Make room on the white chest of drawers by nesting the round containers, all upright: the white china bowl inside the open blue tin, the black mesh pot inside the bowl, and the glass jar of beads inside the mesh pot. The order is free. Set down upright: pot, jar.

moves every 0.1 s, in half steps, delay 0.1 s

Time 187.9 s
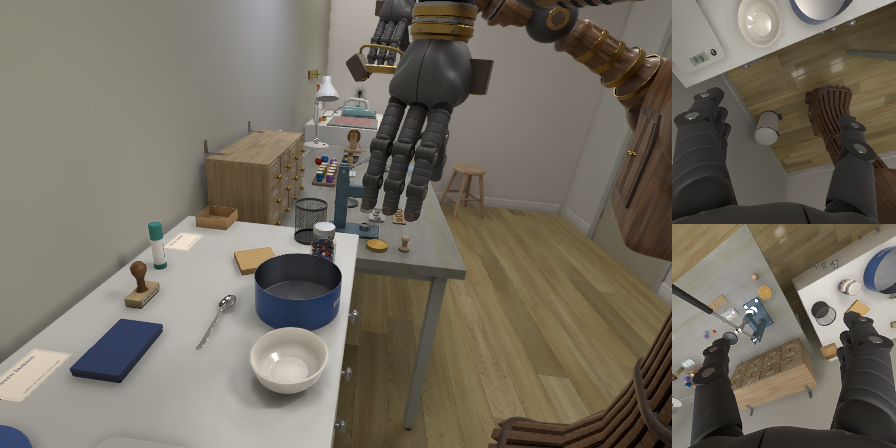C524 R533500485500600500449500414126t500425645i523574647m500574647r477574647e613470475 L525530350500600500551500586126t500576645i523426647m500426647r477426647e588478293

hold
R500494500e500494500 L500494500
R500480500e500482500 L500480500e500482500
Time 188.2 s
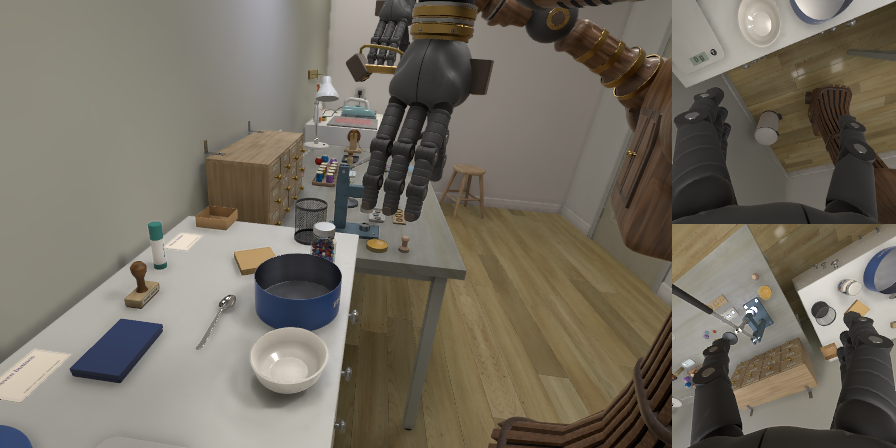C524 R533500485500600500449500414126t500425645i523574647m500574647r477574647e613470475 L525530351500600500551500586126t500576645i523426647m500426647r477426647e588478293

R502464500e500466500 L502464500e500466500
R502452500e498468502 L502452500e502452502
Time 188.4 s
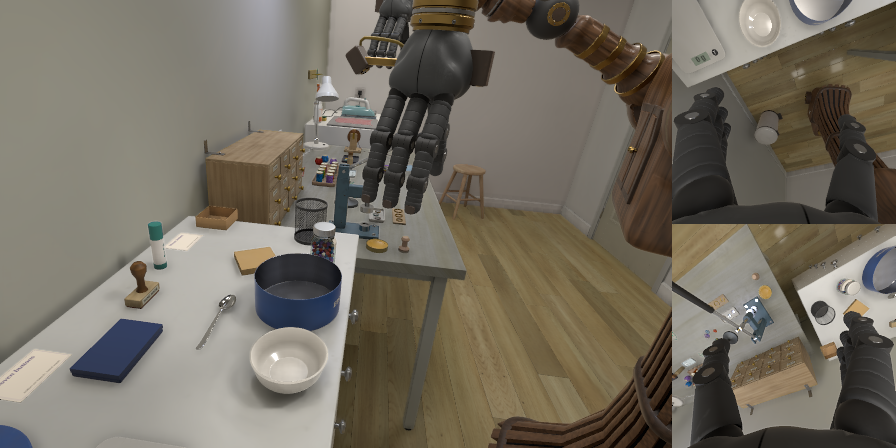C524 R533497485500600500449500414126t500425645i523574647m500574647r477574647e613469475 L525527350500600500551500586126t500576645i523426647m500426647r477426647e588476293

R502446500e498462502 L502446500e504444504
R500450500e500456500 L500448500e502446502
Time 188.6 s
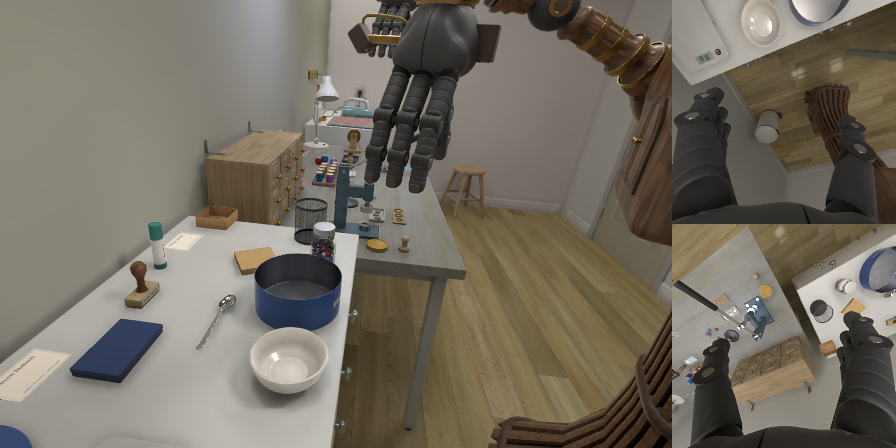C524 R533491485500600500449500414126t500425645i523574647m500574647r477574647e613465476 L525521350500600500551500586126t500576645i523426647m500426647r477426647e589470293

R500454500e500456500 L500454500e500454500
R498462500e498460500 L500464500e498466498
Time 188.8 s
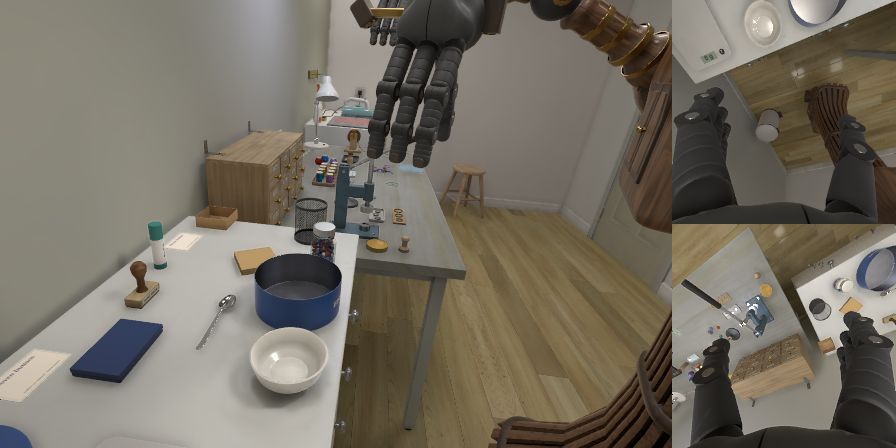C524 R533485485499600500449500414126t500425645i523574647m500574647r477574647e613460476 L525515351500600500551500586126t500576645i523426647m500426647r477426647e589464293

R498476500e502460498 L500478500e496484496
Re504478496 Le498496498
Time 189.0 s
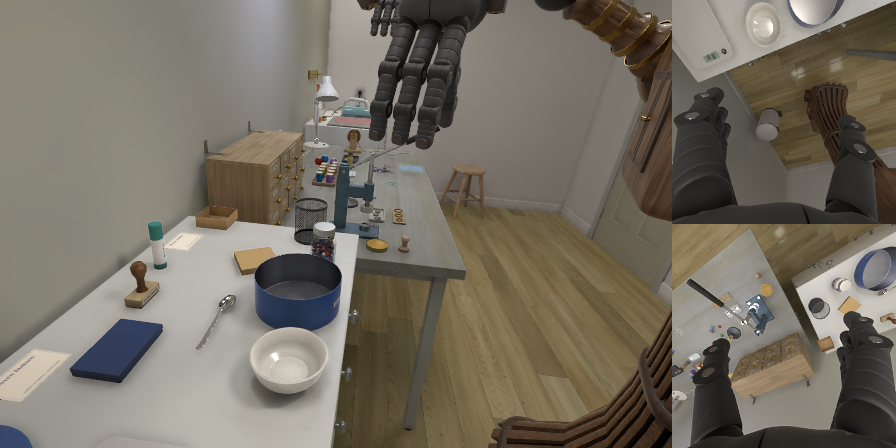C524 R533482485500600500449500414126t500425645i523574647m500574647r477574647e612455476 L525512351500600500551500586126t500576645i523426647m500426647r477426647e589460293

hold
R502500500
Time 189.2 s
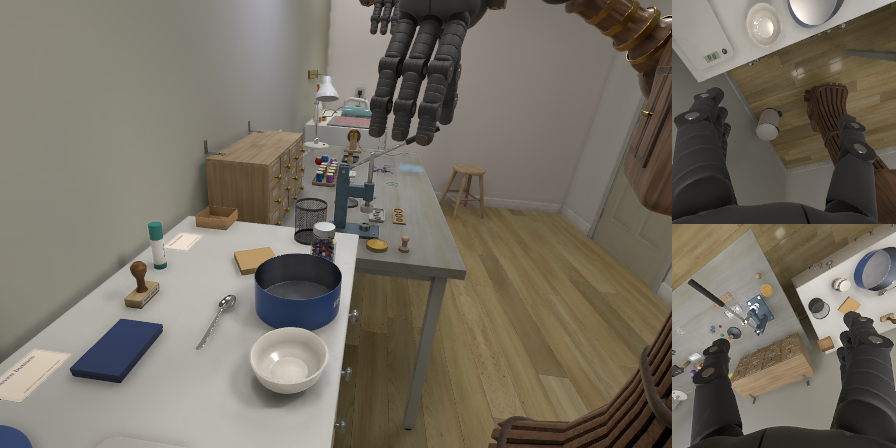C524 R533481485500600500449500414126t500425645i523574647m500574647r477574647e613452475 L525512350500600500551500586126t500576645i523426647m500426647r477426647e588460293

hold
hold
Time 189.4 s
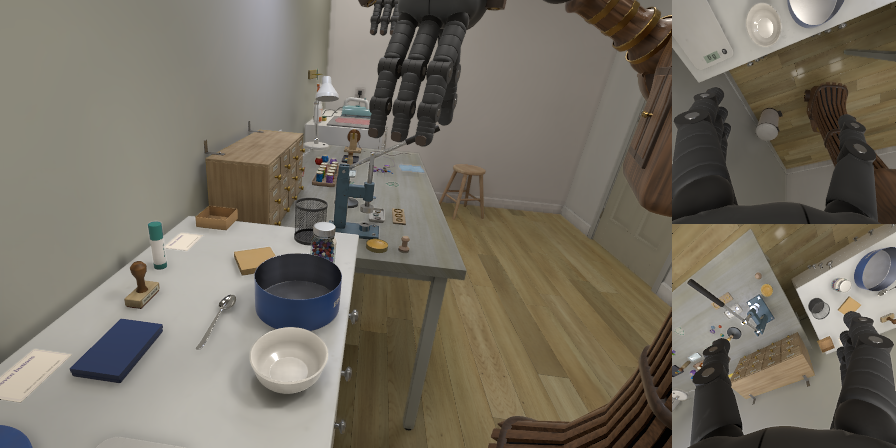C524 R533482485500600500449500414126t500425645i523574647m500574647r477574647e613452475 L525512351500600500551500586126t500576645i523426647m500426647r477426647e588459293

L499502490t500492500i500508500m500508500r500508500
Re498506502 L494508479t500488500i500512500m500512500r500512500
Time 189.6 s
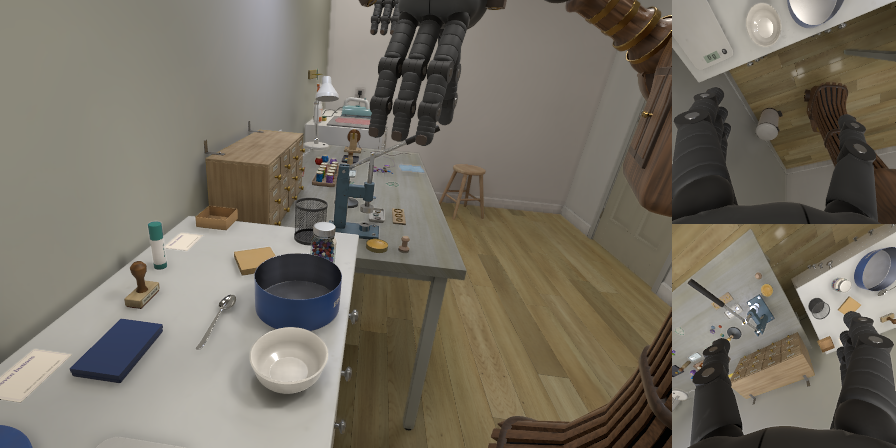C524 R533481485500600500449500414126t500425645i523574647m500574647r477574647e613451475 L525512350500600500551500586126t500575645i523426647m500426647r477426647e588459293

L483524472t500489500i500511500m500511500r500511500
L471544469t500491500i500511500m500511500r500511500
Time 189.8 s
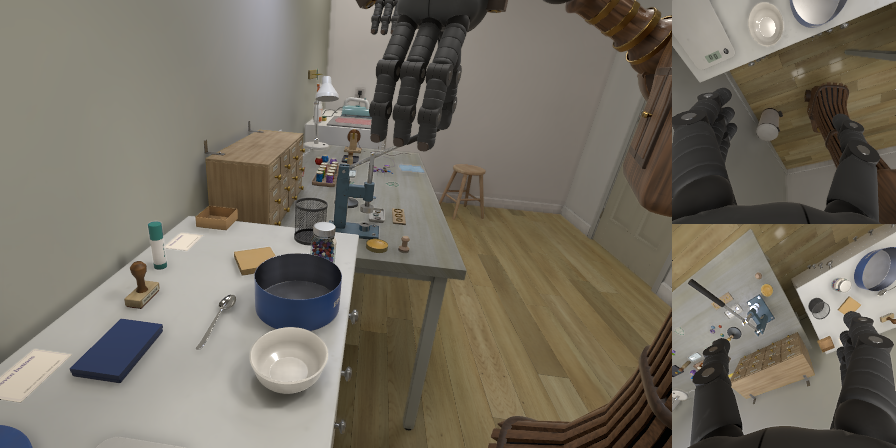C524 R533481485500600500449500414126t500425645i523574647m500574647r477574647e613452475 L524513348500600500551500586113t500567645i523436647m500436647r477436647e588465291

L465566472t500493500i500511500m500511500r500511500
L460582480t500494500i500511500m500511500r500511500e484568502
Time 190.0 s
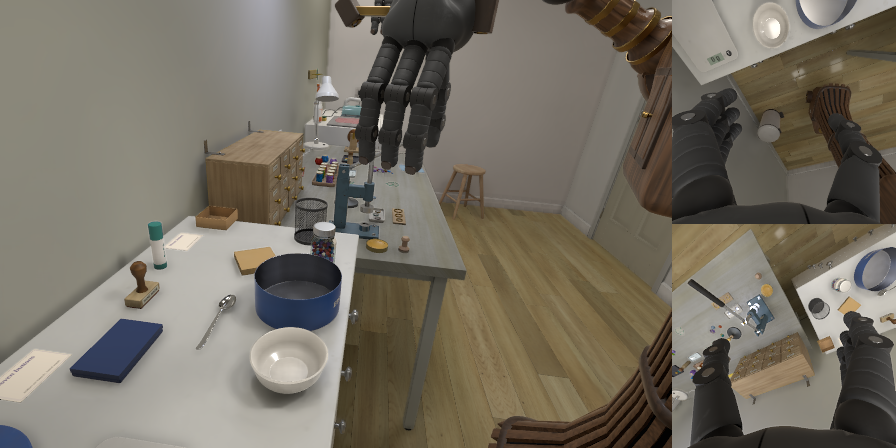C524 R533481485500600500449500414126t500425645i523574647m500574647r477574647e613452475 L520519344500600501551499586103t500562646i523442647m500442647r477442647e585475290

L463592488504500500500t500494500i500511500m500511500r500511500e485556507
L467590493508500499500t500493499i500511500m500511500r500511500e489568505
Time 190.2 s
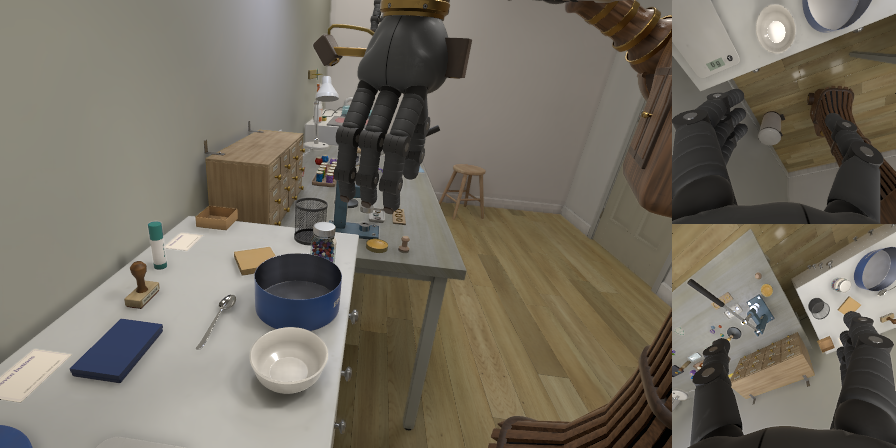C524 R533481485500600500449500414126t500425645i523574647m500574647r477574647e613452475 L516529342501600501551499586092t500559646i523449647m500449647r477449647e583483291

L455584486514502499500t500492499i500511500m500511500r500511500e489600513
L440576474518502500500t500491500i500511500m500511500r500511500
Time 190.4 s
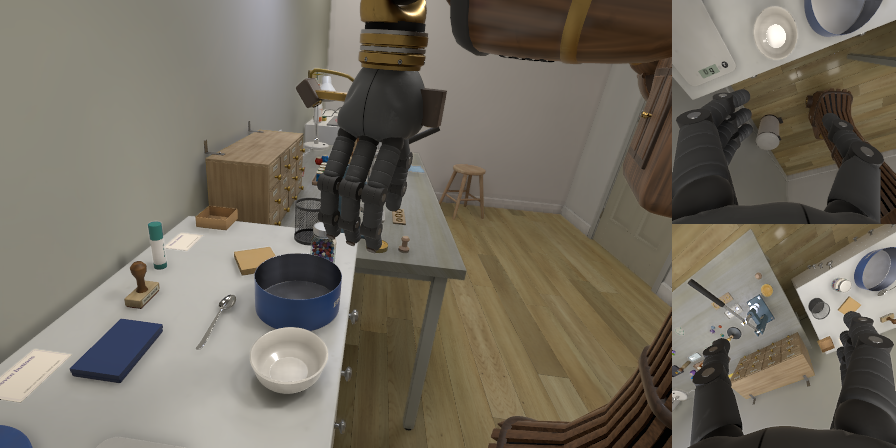C524 R533481485500600500449500414126t500425645i523574647m500574647r477574647e613452475 L512539342501600505551495586082t500555645i523455647m500455647r477455647e582491291

L434576473520502498500t500490500i500512500m500512500r500512500
L434576479518502498500t500490500i500512500m500512500r500512500
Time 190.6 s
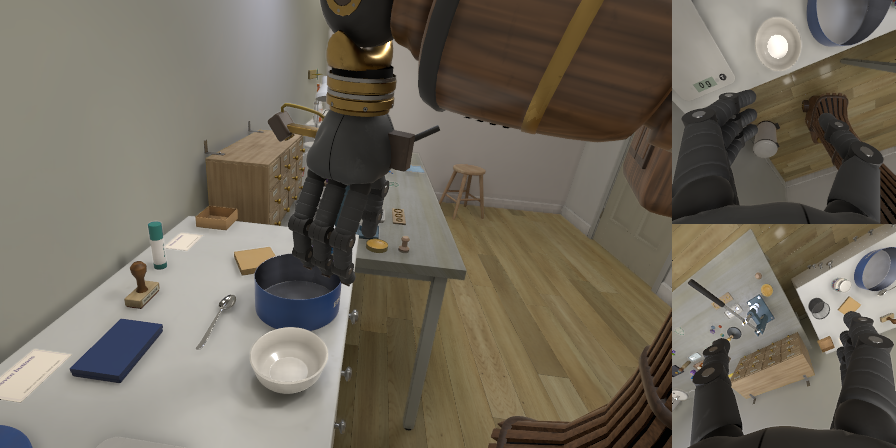C524 R533481485500600500449500414126t500425645i523574647m500574647r477574647e613452475 L505547339502599513552488585071t500550645i523462647m500462647r477462647e580504294

L434568477518500500500t500490500i500512500m500512500r500512500
L435558467518500500500t500490500i500507500m500507500r500507500
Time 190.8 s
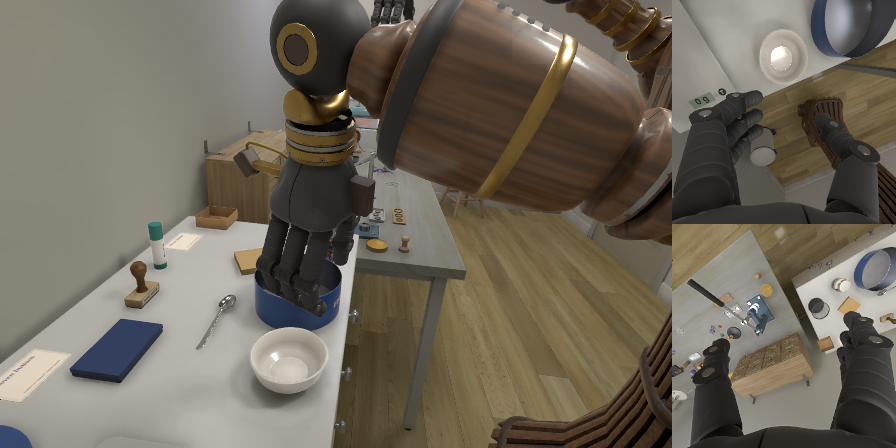C524 R533481485500600500449500414126t500425645i523574647m500574647r477574647e613452475 L497556336504598521552480583058t500545645i523469647m500469647r477469647e577516301

L441552462518502500500t500489500i500506500m500506500r500506500
L449550465516502500500t500488500i500504500m500504500r500504500
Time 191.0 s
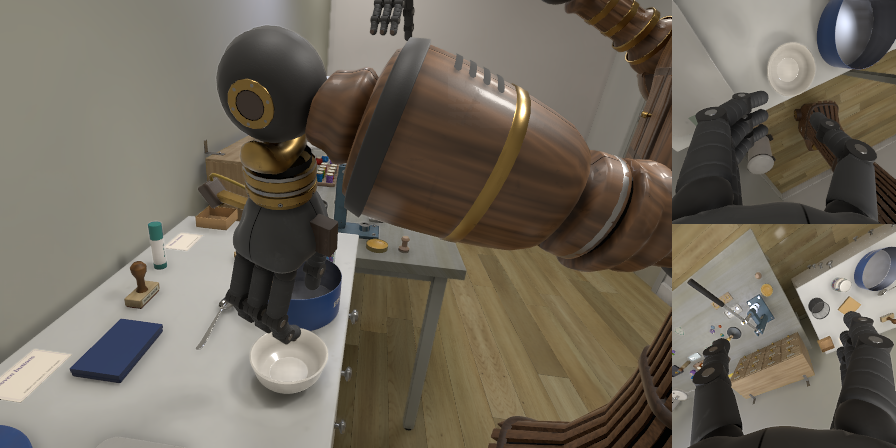C524 R533481485500600500449500414126t500425645i523574647m500574647r477574647e613452475 L490562333505596528552474581047t500539645i523474647m500474647r477474647e573522308

L458556478516500500500t500488500
L466562497514500499500t500497499i500503499m500503499r500503499
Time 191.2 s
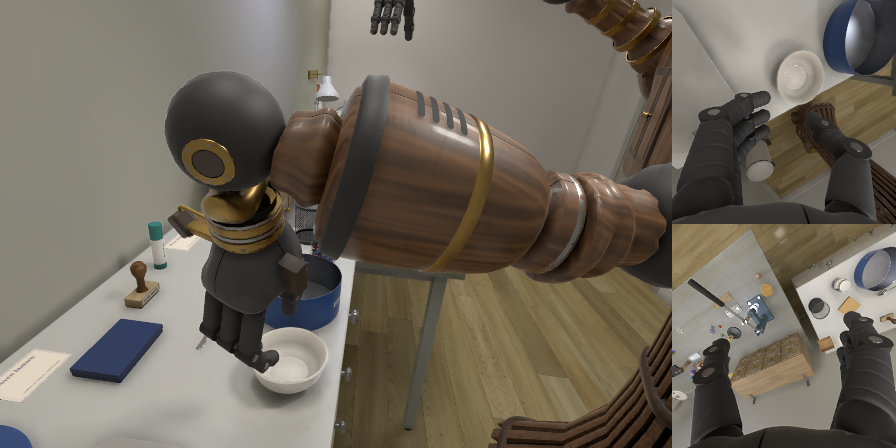C524 R533481485500600500449500414126t500425645i523574647m500574647r477574647e613452475 L485568330506594534552468579038t500532646i523477647m500477647r477477647e568524315

L478558520510500501500t500489497i500507498m500507498r500507498
L490548535508500501500t500497499i500501499m500501499r500501499
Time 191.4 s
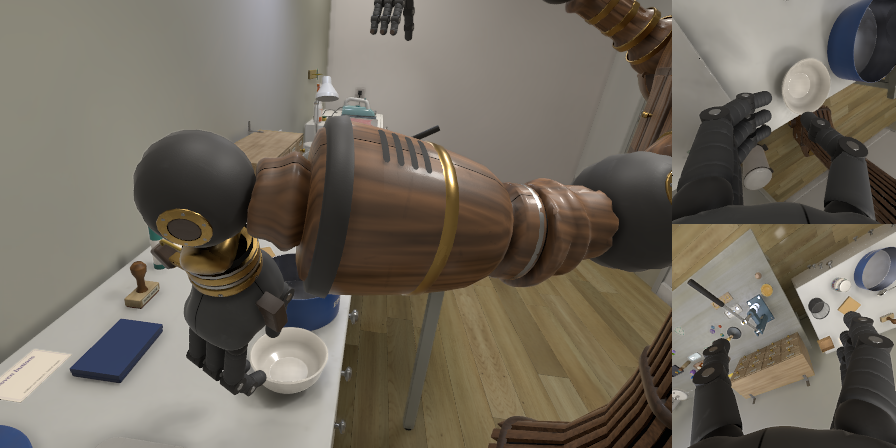C524 R533481485500600500449500414126t500425645i523574647m500574647r477574647e613452475 L482576331507592540552463577033t500529645i523478646m500478646r477478646e564524321

L501538526t500490497i500504499m500504499r500504499
L507528513t500499501i500497501m500497501r500497501
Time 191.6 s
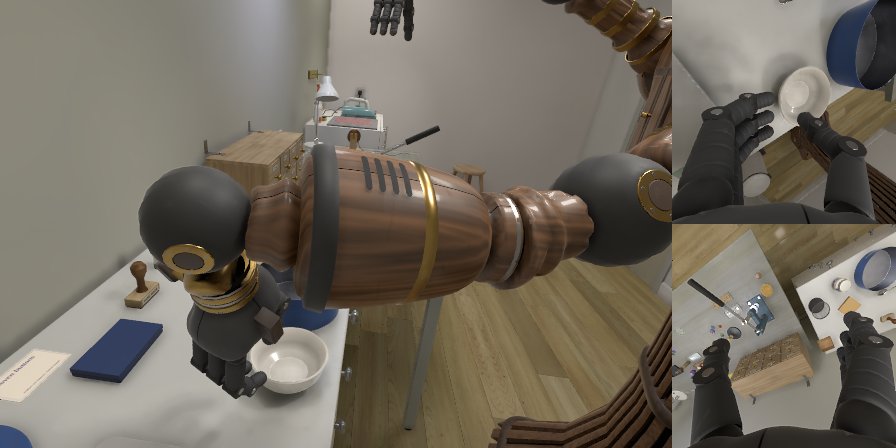C524 R533481485500600500449500414126t500425645i523574647m500574647r477574647e613452475 L482582335507590542552461576026t500524644i523481646m500481646r477481646e563526325

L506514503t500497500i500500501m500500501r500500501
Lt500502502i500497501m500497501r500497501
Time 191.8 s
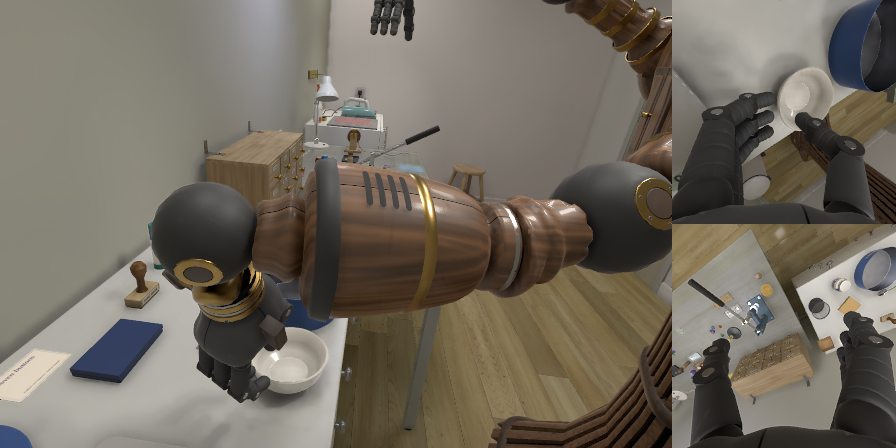C524 R533481485500600500449500414126t500425645i523574647m500574647r477574647e613452475 L483584336507591542552461576024t500522644i523480646m500480646r477480646e563527325

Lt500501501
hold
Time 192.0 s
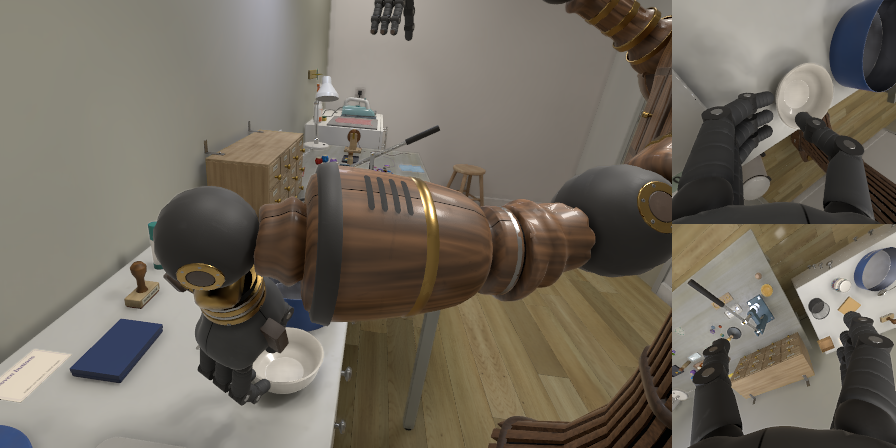C524 R533481485500600500449500414126t500425645i523574647m500574647r477574647e613452475 L483584336506591542552461576026t500523644i523479647m500479647r477479647e564528325

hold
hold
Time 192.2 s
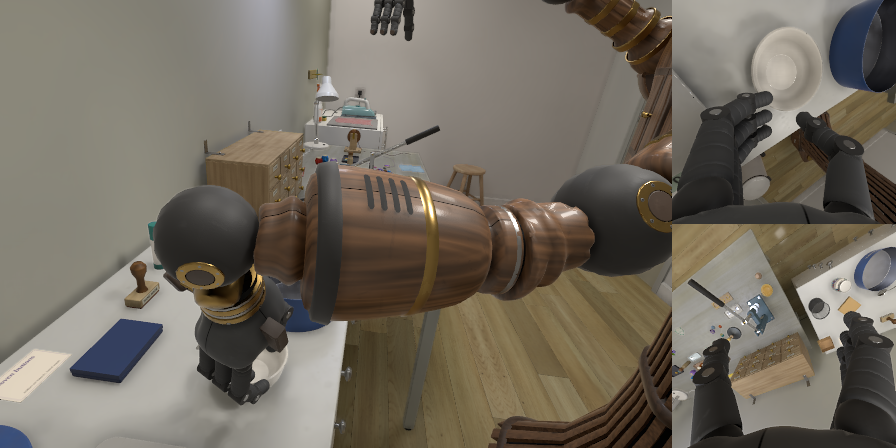C524 R533481485500600500449500414126t500425645i523574647m500574647r477574647e613452475 L483584336506591542552461576027t500523645i523478647m500478647r477478647e564528325

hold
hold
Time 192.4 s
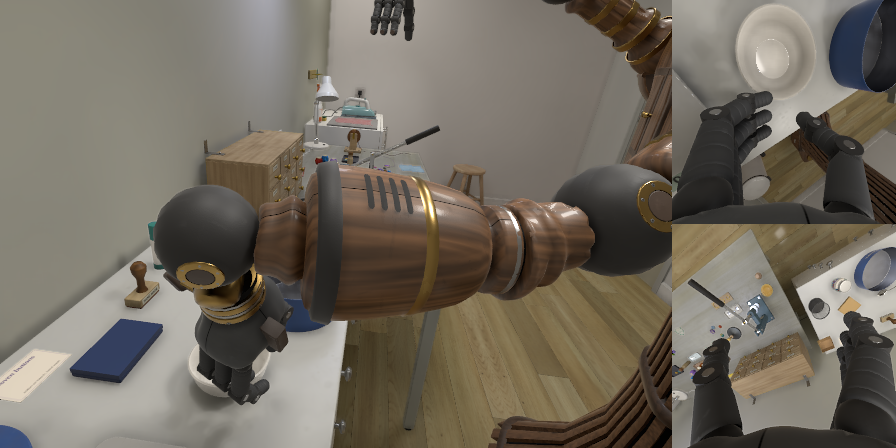C524 R533481485500600500449500414126t500425645i523574647m500574647r477574647e613452475 L483584336506591542552461576028t500524645i523478647m500478647r477478647e564528325

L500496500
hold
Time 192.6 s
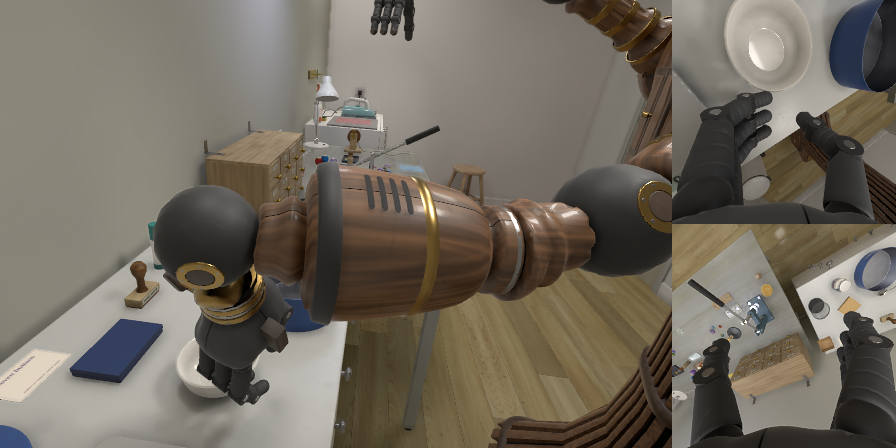C524 R533481485500600500449500414126t500425645i523574647m500574647r477574647e613452475 L483584336506591542552461576028t500524645i523478647m500478647r477478647e564528325

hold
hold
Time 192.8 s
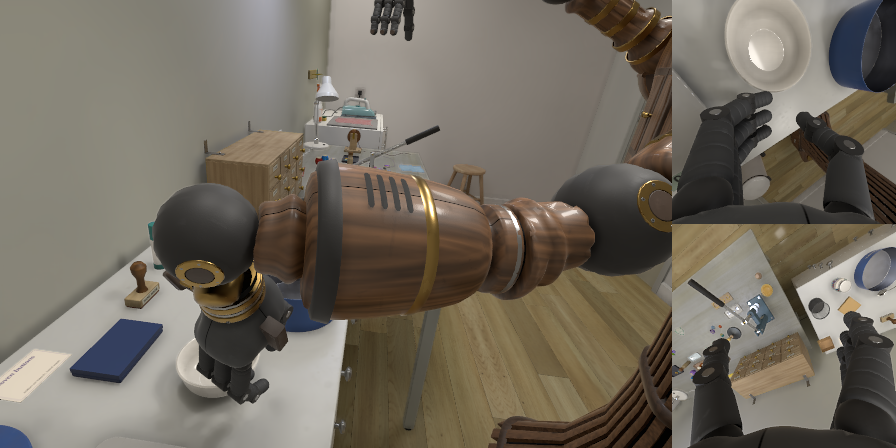C524 R533481485500600500449500414126t500425645i523574647m500574647r477574647e613452475 L482584336506591542552461576028t500524645i523478647m500478647r477478647e563527325

L490500495498494502500
L481500492498484502500
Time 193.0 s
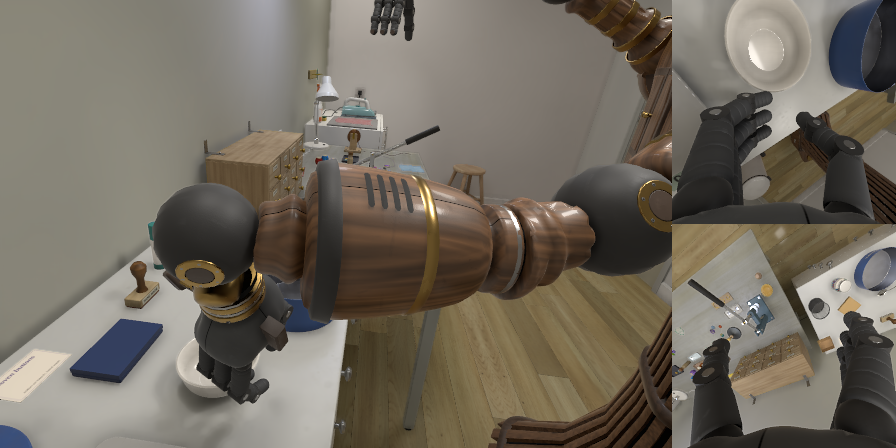C524 R533481485500600500449500414126t500425645i523574647m500574647r477574647e613452475 L482584335506591542552462576028t500524645i523478647m500478647r477478647e563527325

L475498491496474502500
L471498491494468501500
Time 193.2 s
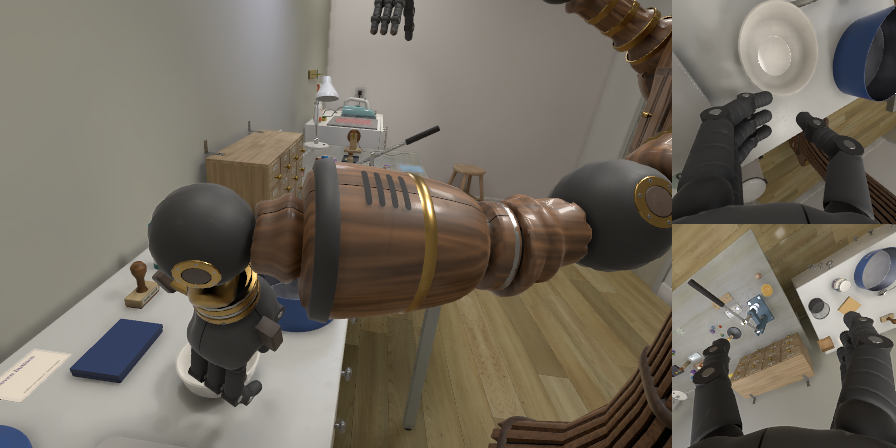C524 R533481485500600500449500414126t500425645i523574647m500574647r477574647e613452475 L479584335502591541546463581028t500524645i523478647m500478647r477478647e563527326

L471498491494466501500
L471498491494464501500
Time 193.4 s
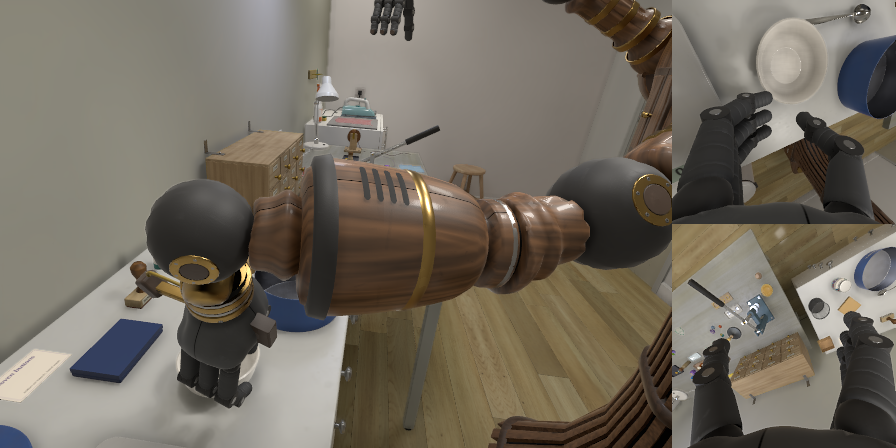C524 R533481485500600500449500414126t500425645i523574647m500574647r477574647e613452475 L476584333497592539535465587028t500524645i523478647m500478647r477478647e562526326

L471498491492464503500
L471498491492466503500
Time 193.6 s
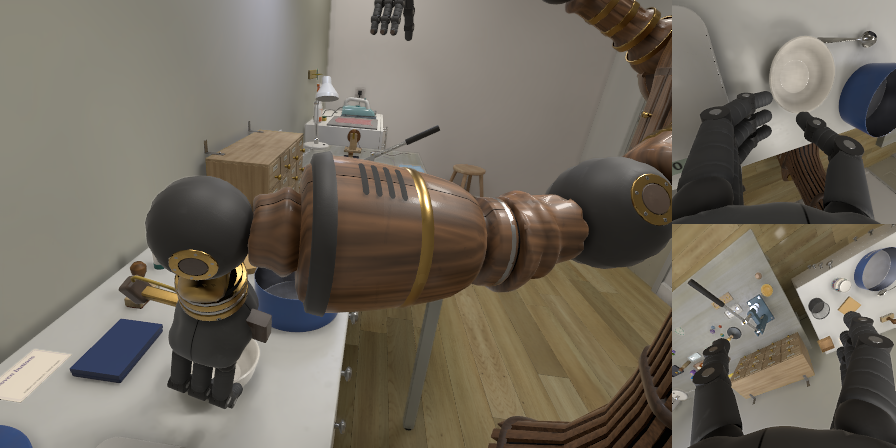C524 R533481485500600500449500414126t500425645i523574647m500574647r477574647e613452475 L472584332491593535523467592028t500524645i523478647m500478647r477478647e562526326

L473500491494472501500
L477498494498480502500
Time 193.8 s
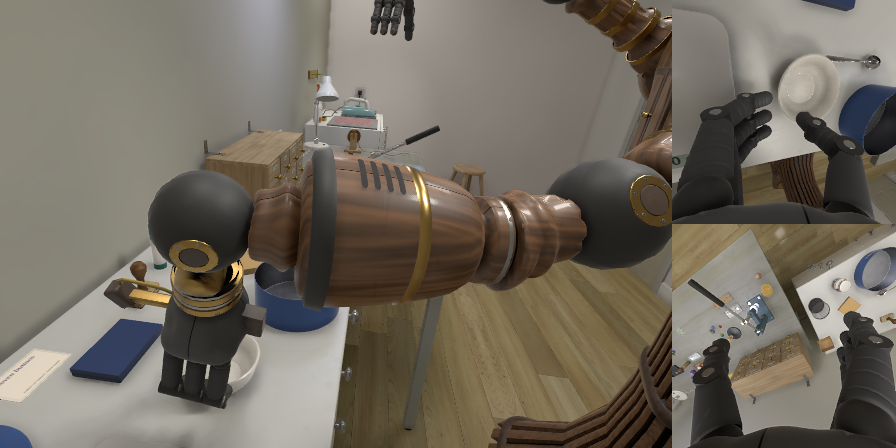C524 R533481485500600500449500414126t500425645i523574647m500574647r477574647e613452475 L469584331486594531512470595028t500524645i523478647m500478647r477478647e562527326

L486500497
hold
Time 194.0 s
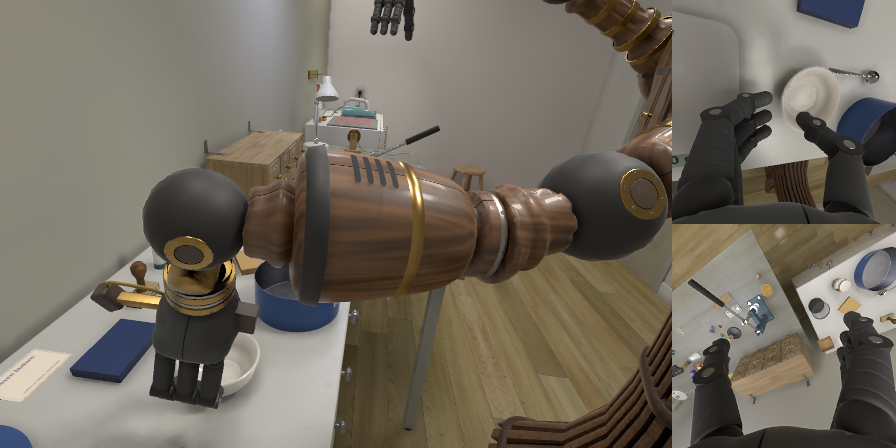C524 R533481485500600500449500414126t500425645i523574647m500574647r477574647e613452475 L467584331484594530506471595028t500524645i523478647m500478647r477478647e561526328

hold
L502498498
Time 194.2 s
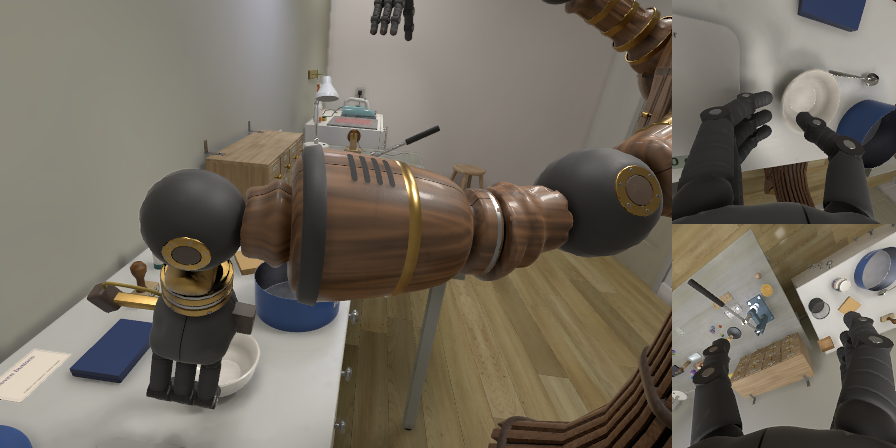C524 R533481485500600500449500414126t500425645i523574647m500574647r477574647e613452475 L466584331484594530506471595028t500524645i523478647m500478647r477478647e560525329

hold
hold
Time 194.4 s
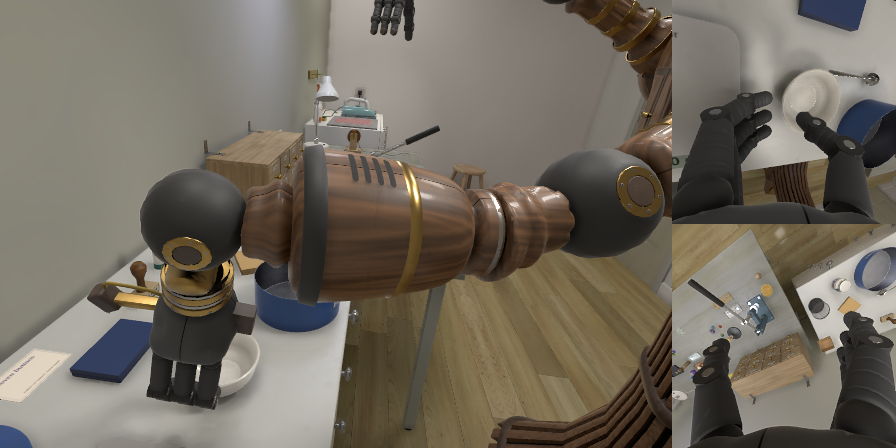C524 R533481485500600500449500414126t500425645i523574647m500574647r477574647e613452475 L467584330484594530506471595028t500524645i523478647m500478647r477478647e560525328

L502508504
L501518506
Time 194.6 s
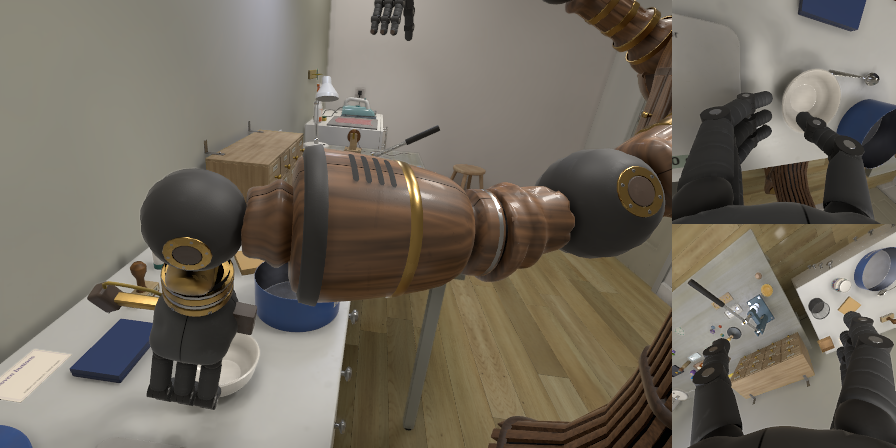C524 R533481485500600500449500414126t500425645i523574647m500574647r477574647e613452475 L467584330484594530506471595028t500524645i523478647m500478647r477478647e561525328

L501528510
L499536514
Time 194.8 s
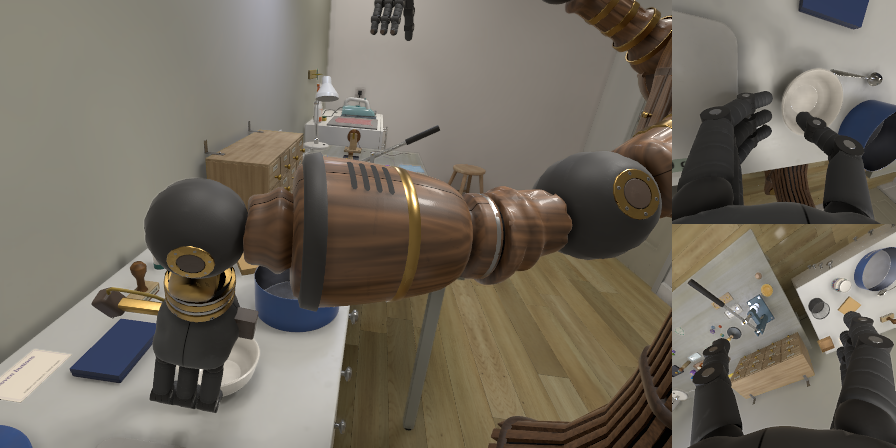C524 R533481485500600500449500414126t500425645i523574647m500574647r477574647e613452475 L467587332484594530506471595028t500524645i523478647m500478647r477478647e560526330

L499536514
L501530512
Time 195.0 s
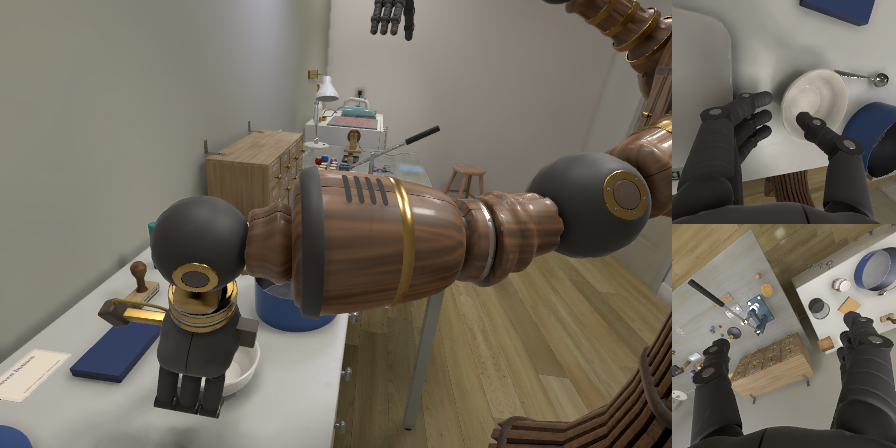C524 R533481485500600500449500414126t500425645i523574647m500574647r477574647e613452475 L467591333484594530506471595028t500524645i523478647m500478647r477478647e560527331

L501522508
L501518506
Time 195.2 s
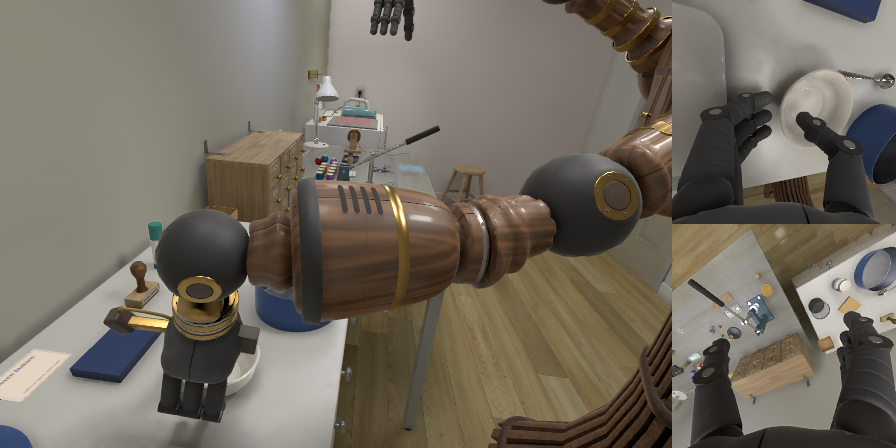C524 R533481485500600500449500414126t500425645i523574647m500574647r477574647e613452475 L467594334484594530506471595028t500524645i523478647m500478647r477478647e560527332

hold
hold
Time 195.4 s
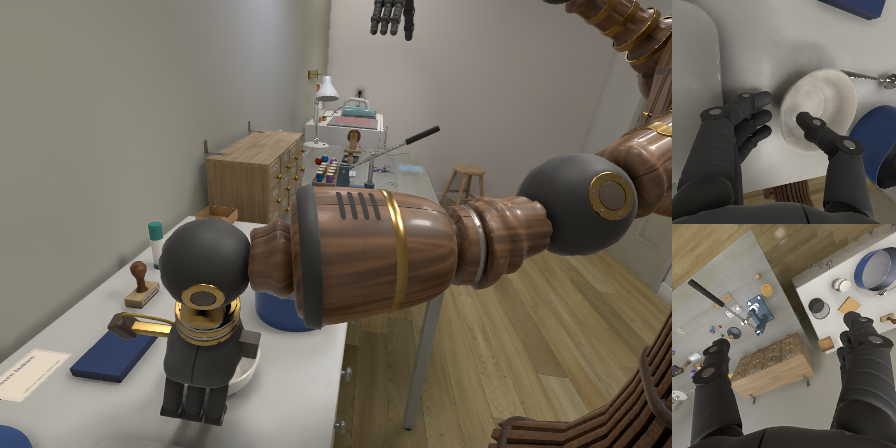C524 R533481485500600500449500414126t500425645i523574647m500574647r477574647e613452475 L467596335484594530506471595028t500524645i523478647m500478647r477478647e559527334

hold
Lt500495500i500505500m500505500r500505500
hold
